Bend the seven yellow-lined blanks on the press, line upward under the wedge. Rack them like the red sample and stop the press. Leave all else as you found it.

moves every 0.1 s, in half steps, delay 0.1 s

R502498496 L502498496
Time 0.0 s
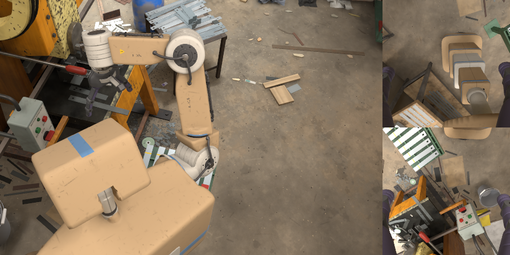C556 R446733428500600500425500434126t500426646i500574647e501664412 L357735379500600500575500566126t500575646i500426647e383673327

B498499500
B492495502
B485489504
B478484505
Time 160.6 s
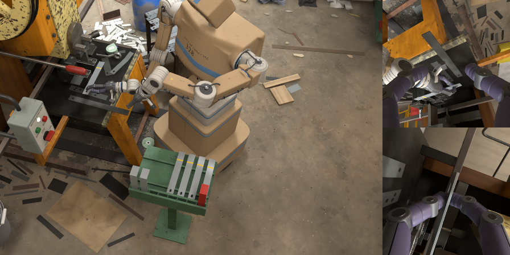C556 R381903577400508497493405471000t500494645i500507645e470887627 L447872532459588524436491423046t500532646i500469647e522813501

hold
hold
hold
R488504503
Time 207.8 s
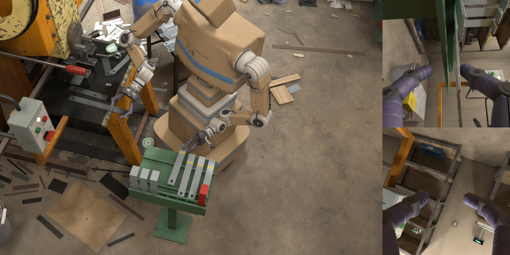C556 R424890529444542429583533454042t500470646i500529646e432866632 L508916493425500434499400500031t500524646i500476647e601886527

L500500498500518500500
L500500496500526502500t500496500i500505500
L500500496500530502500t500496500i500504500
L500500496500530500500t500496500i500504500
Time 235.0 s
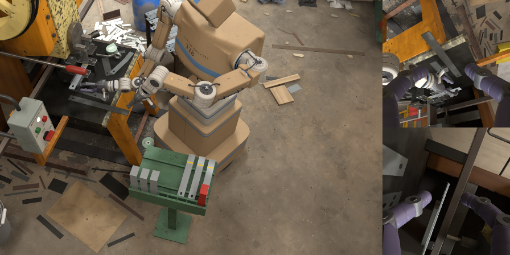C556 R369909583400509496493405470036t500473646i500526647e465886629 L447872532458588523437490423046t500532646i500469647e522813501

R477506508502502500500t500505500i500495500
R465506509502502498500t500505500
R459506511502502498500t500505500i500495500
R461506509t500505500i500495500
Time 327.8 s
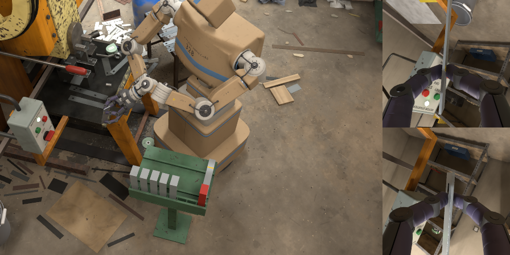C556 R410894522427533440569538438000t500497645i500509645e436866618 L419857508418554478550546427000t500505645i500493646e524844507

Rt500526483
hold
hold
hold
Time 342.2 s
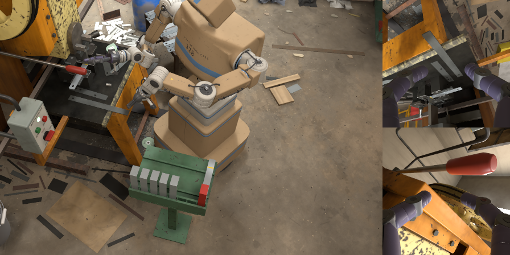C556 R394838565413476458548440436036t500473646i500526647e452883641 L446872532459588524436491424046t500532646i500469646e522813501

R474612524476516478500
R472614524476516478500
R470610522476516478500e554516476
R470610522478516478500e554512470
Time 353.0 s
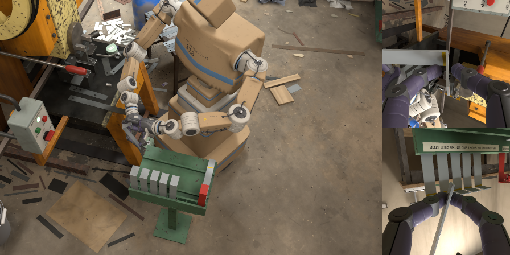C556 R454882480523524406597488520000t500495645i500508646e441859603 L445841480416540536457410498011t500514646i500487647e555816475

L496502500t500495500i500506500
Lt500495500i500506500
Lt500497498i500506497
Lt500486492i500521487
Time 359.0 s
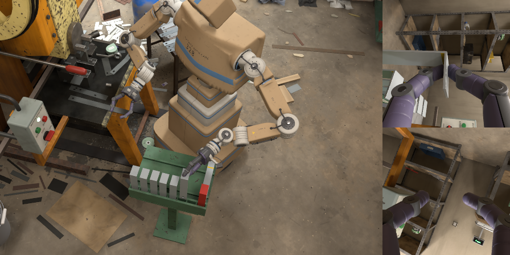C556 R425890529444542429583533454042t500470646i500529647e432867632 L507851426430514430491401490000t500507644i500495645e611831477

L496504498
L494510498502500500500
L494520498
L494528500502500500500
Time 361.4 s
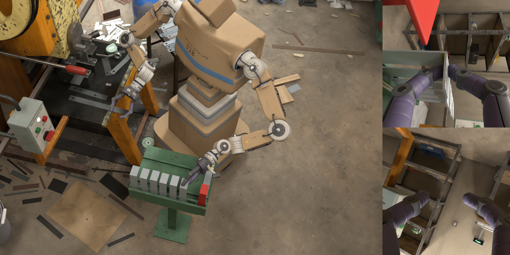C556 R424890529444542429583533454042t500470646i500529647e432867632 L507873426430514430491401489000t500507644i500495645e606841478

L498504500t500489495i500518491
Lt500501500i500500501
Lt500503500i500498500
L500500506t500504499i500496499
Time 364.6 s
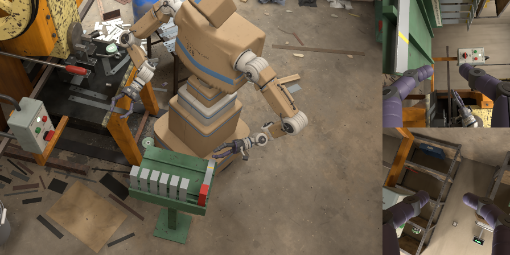C556 R424890529444542429583533454042t500470646i500529647e432867632 L546899480407500463500400500032t500524646i500476647e627848494

L506562528500490500500e503564558
L501558512500484500500e497560558
L494552498500476500500e493558561
L486532477500470498500e490548549
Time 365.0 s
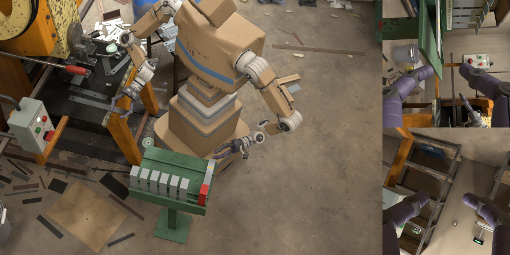C556 R424890529444542429583533454042t500470646i500529647e432867632 L547911485411500454501400500032t500524646i500476647e627861505

L479516460500464498500e487538541
L474506446502462498500e487532535
L473502440502464500500e485532533
L476502446500470500500e482530530
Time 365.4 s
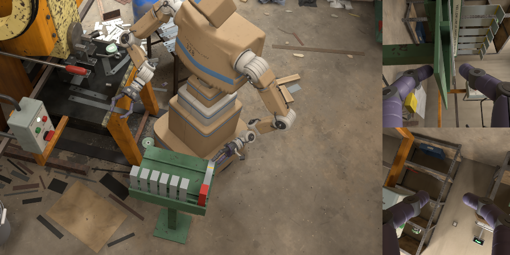C556 R424890529444542429583533454042t500470646i500529647e432867632 L544914475426500433500400500032t500524646i500476647e624870514

L481504459500478498500e484524525
L488512477500488498500e488516521
L493518491e491512517
L496520498
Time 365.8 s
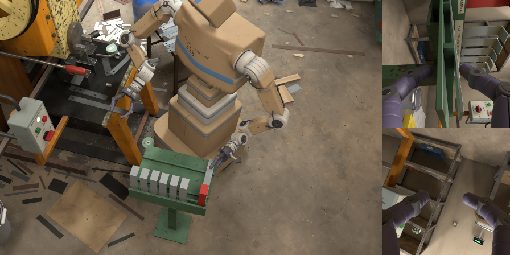C556 R424890529444542429583533454042t500470646i500529647e432867632 L541916467435500424500400500032t500524646i500476647e620876520

L498516500t500499500
L498512502t500496500
R492504497 L498508506t500493499
L499508514t500491499
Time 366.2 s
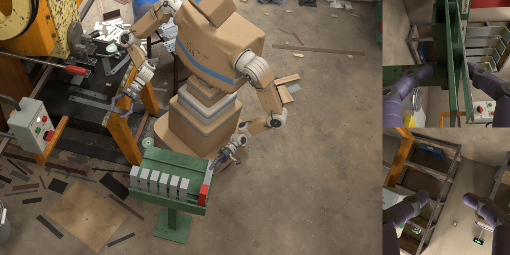C556 R424890529444542429583533454042t500470646i500529647e432867632 L541918467436499424500400501038t500531647i500476647e618877521

L502508524502502500500t500490498e512498519
L507510536502504500500t500489498e518498529
L509510541502506500500t500489497
L507510542t500489497
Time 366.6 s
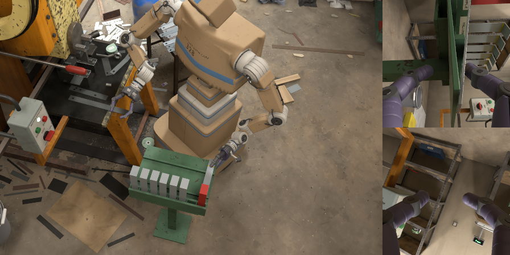C556 R424890529444542429583533454042t500470646i500529647e432867632 L542919471435500424501400500037t500529647i500476647e620878525

L507510540500504498500t500488497
L505510534500504498500t500488497
L504506528500506500500t500488497
L504490528500514500500t500487497
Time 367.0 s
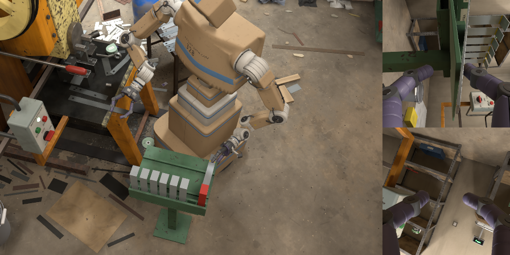C556 R424890529444542429583533454042t500470646i500529647e432867632 L544920479433500426500400500034t500527647i500476647e622878528

L506476528502522498500
L504478520
L501490508500508500500t500500499
Lt500507502
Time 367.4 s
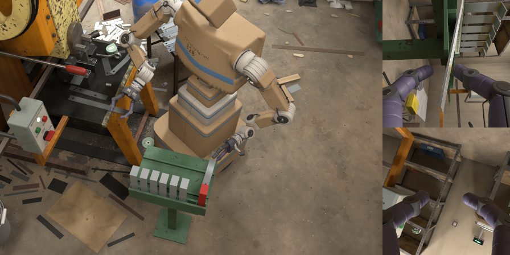C556 R425890529444542429583533454042t500470646i500529647e432867632 L545917483425501433499400499022t500515644i500476647e627873525

Lt500509502
hold
hold
hold
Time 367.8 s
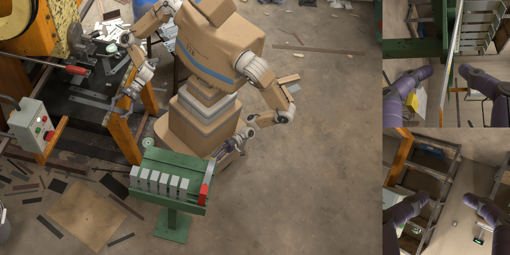C556 R424890529444542429583533454042t500470646i500529647e432867632 L545917483425500434500400500031t500523646i500476647e627872525

hold
hold
hold
hold
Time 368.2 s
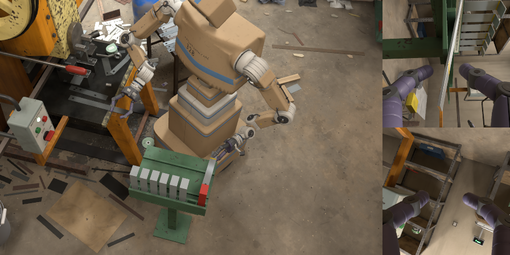C556 R424890529444542429583533454042t500470646i500529647e432867632 L545917483425500434500400500032t500524646i500476647e627872525

hold
hold
hold
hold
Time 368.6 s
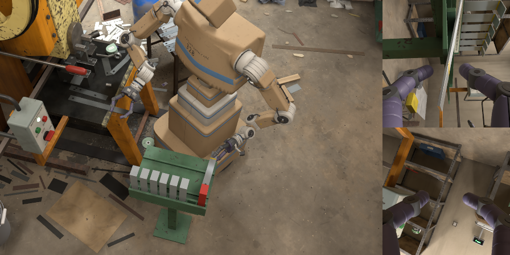C556 R424890529444542429583533454042t500470646i500529647e432867632 L545917483425500434500400500032t500524646i500476647e627872525

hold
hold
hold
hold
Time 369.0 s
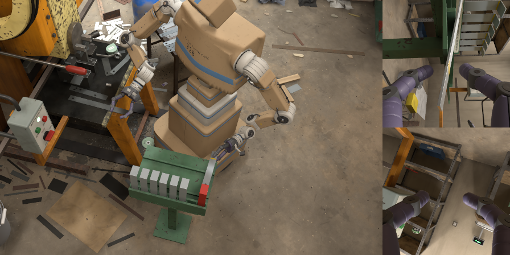C556 R424890529444542429583533454042t500470646i500529647e432867632 L545917483425500434500400500032t500524646i500476647e627872525

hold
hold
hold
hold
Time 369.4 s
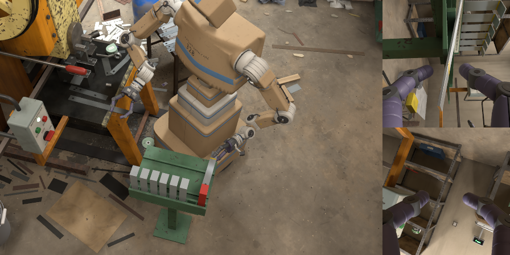C556 R424890529444542429583533454042t500470646i500529647e432867632 L545917483425500434500400500032t500524646i500476647e627872525

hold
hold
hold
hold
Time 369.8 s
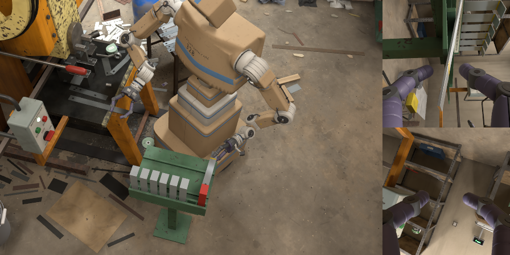C556 R424890529444542429583533454042t500470646i500529647e432867632 L545917483425500434500400500032t500524646i500476647e627872525

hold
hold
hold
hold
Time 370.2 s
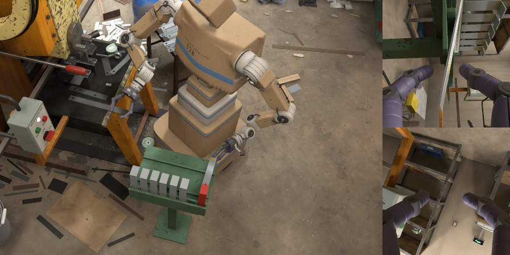C556 R424890529444542429583533454042t500470646i500529647e432867632 L545917483425500434500400500032t500524646i500476647e627872525

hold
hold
L498500500500508500500t500496500i500505500
L498498498500516500500
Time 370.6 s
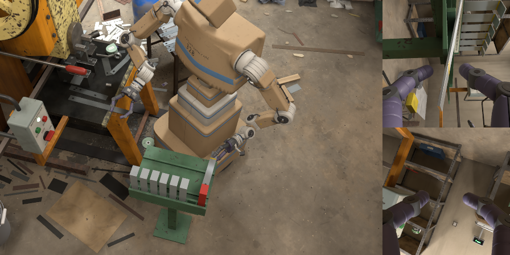C556 R424890529444542429583533454042t500470646i500529647e432867632 L545917484424500435500400500031t500524646i500476647e627872525

L500498496500524500500t500496500i500505500
L500498496500530500500t500496500i500505500
L500498496500532500500t500496500i500505500
L500498496500528500500t500496500i500505500
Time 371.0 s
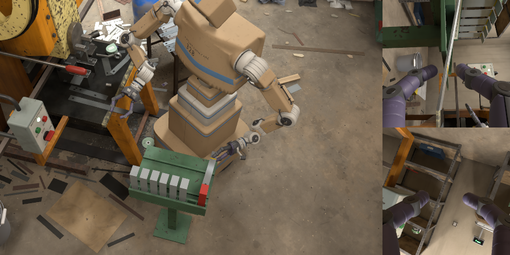C556 R424890529444542429583533454042t500470646i500529647e432867632 L546916483413500450500400500020t500518646i500482647e629868518

L500498496500522500500t500496500i500505500
L498498498500516500500t500496500i500505500
Lt500496500i500505500
Lt500496500i500505500
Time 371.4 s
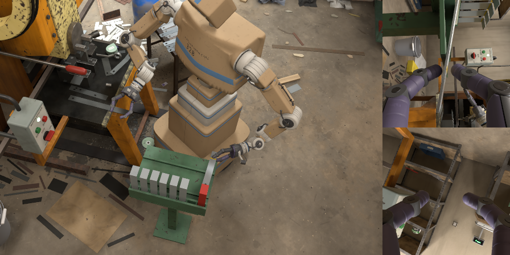C556 R424890529444542429583533454042t500470646i500529647e432867632 L546916483407500463500400500009t500513646i500488647e630864513

Lt500496500i500505500
Lt500496501i500505500
Lt500496501i500505500
Lt500496498i500508496
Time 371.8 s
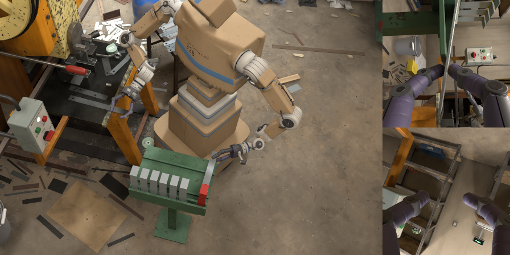C556 R424890529444542429583533454042t500470646i500529647e432867632 L546916483407500463500400500001t500509647i500492647e630864512

L496494500t500485491i500525485
L496484500t500475484i500537473
L494470500500502498500t500472482i500539470
L494454500
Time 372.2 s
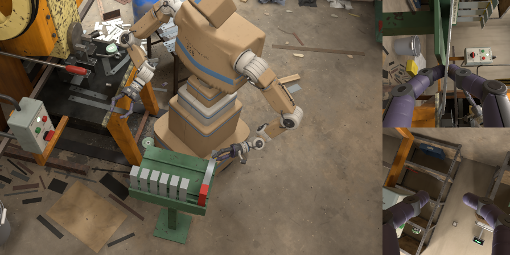C556 R424890529444542429583533454042t500470646i500529647e432867632 L546914483407500463500400500000t500507645i500494646e630863512

L490436499502504500500i500539471
L486422497502506502500
L477416494504512504500
L469414490508516503500
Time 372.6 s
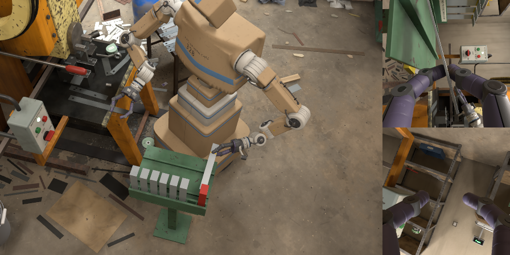C556 R424890529444542429582533454042t500470646i500529647e432867632 L544900483406501466500400498000t500507645i500494646e634852504

L457422485512522501500
L445426484516526501500
L432434481522524500500
L422442482526520498500
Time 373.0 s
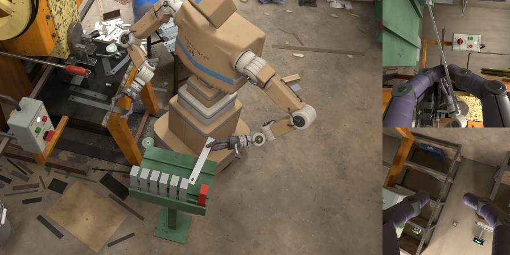C556 R424890529444542429582533454042t500470646i500529647e432867632 L534883480402503483499401487000t500507645i500494646e633836493

L410448483530514496500
L401450486534506493500
L397456488535498489500
L391460489535492487500
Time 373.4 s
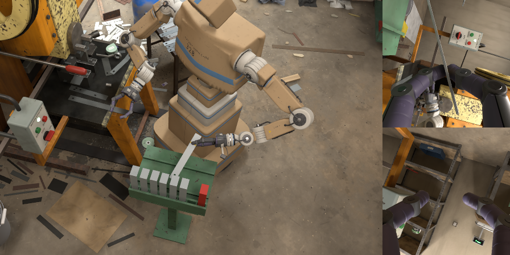C556 R424890529444542429582533454042t500470646i500529647e432867632 L516872477401510492494406465000t500507645i500494646e629832489

L391462491535490485500
L393464492535488485500
L389464491537488485500
L389464491537488485500
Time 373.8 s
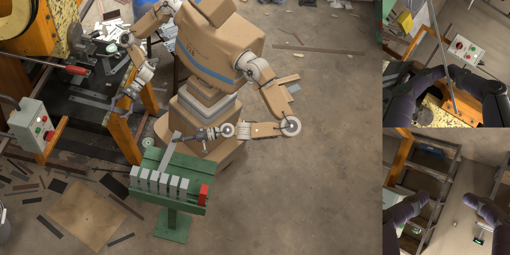C556 R424890529444542429582533454042t500470646i500529647e432867632 L494865476403522489488419442000t500507645i500494646e618844485

L393466492537488485500
L393466496537488485500
L396468500535486487500
L400470504535486487500
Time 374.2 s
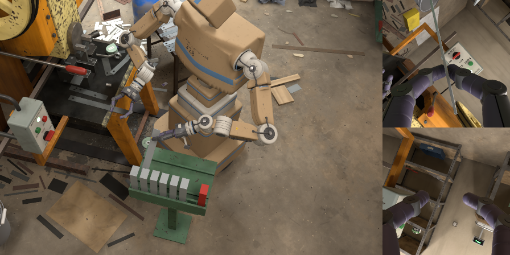C556 R424890529444542429582533454042t500470646i500529647e432867632 L472858474407535488486439422000t500507645i500495646e591849478

L410476509535486491500
L419482515536484493500
L425488520534482495500
L432494528534480497500
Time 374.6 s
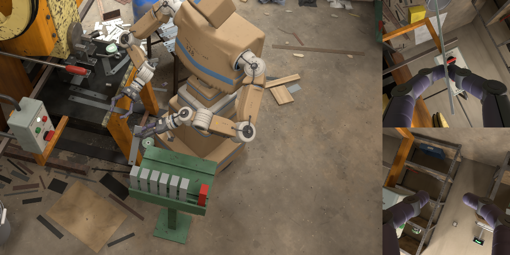C556 R424890529444542429582533454042t500470646i500529647e432867632 L454853476411544489492461408000t500507645i500495646e566845477

L440500533534478499500
L447502536534478501500
L451504540532478501500t500473482i500538472
L453508542532476503500
